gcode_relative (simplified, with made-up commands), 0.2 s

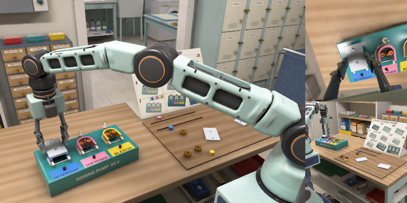R 541 471 109, 0 0 -100, 14 -99 0, 57. Base. Camera -208 512 635, 78 -43 -46, -47 -88 3

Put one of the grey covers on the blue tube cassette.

G91 G1 X0.0 Y0.0 Z0.0 A0.0 B0.0 C0.0 S69.9
